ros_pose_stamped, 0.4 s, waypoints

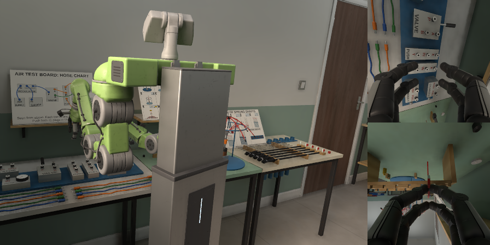R 545 -375 139, -20 -84 -51, 97 -24 0, 0, tips 18 -6 146, 18 8 147, -18 6 145, -18 -5 145. L 555 114 246, 37 -7 -93, 91 -16 37, 40, tips 18 28 147, 18 -28 146, -18 -28 147, -18 28 146. Base. Camera -749 704 639, 68 -70 -22, -70 -71 7
right_pose: {position: {x: 0.5452, y: -0.3750, z: 0.1393}, orientation: {x: 0.684, y: 0.535, z: -0.389, w: 0.307}}
right_gripper: {position: 0.0000}
right_thumb: {thumb_x: 0.0185, thumb_y: -0.0063, thumb_z: 0.1464}
right_index: {index_x: 0.0184, index_y: 0.0077, index_z: 0.1469}
right_middle: {middle_x: -0.0184, middle_y: 0.0055, middle_z: 0.1451}
right_ring: {ring_x: -0.0184, ring_y: -0.0049, ring_z: 0.1451}
left_pose: {position: {x: 0.5546, y: 0.1143, z: 0.2456}, orientation: {x: 0.753, y: 0.630, z: 0.122, w: 0.146}}
left_gripper: {position: 0.0399}
left_thumb: {thumb_x: 0.0182, thumb_y: 0.0281, thumb_z: 0.1466}
left_index: {index_x: 0.0184, index_y: -0.0278, index_z: 0.1463}
left_middle: {middle_x: -0.0184, middle_y: -0.0277, middle_z: 0.1466}
left_ring: {ring_x: -0.0184, ring_y: 0.0278, ring_z: 0.1463}
base: {forward: 0.0000, left: 0.0000, turn_left: 0.000}

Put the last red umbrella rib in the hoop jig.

right_pose: {position: {x: 0.5027, y: -0.3611, z: 0.1493}, orientation: {x: 0.684, y: 0.534, z: -0.392, w: 0.305}}
right_gripper: {position: 0.0004}
right_thumb: {thumb_x: 0.0185, thumb_y: 0.0091, thumb_z: 0.1383}
right_index: {index_x: 0.0184, index_y: -0.0169, index_z: 0.1340}
right_middle: {middle_x: -0.0184, middle_y: -0.0141, middle_z: 0.1344}
right_ring: {ring_x: -0.0184, ring_y: 0.0147, ring_z: 0.1344}
left_pose: {position: {x: 0.5548, y: 0.1142, z: 0.2450}, orientation: {x: 0.755, y: 0.627, z: 0.123, w: 0.146}}
left_thumb: {thumb_x: 0.0182, thumb_y: 0.0279, thumb_z: 0.1465}
left_index: {index_x: 0.0184, index_y: -0.0279, index_z: 0.1463}
left_middle: {middle_x: -0.0184, middle_y: -0.0279, middle_z: 0.1466}
left_ring: {ring_x: -0.0184, ring_y: 0.0279, ring_z: 0.1462}
base: {forward: 0.0000, left: 0.0004, turn_left: 0.000}
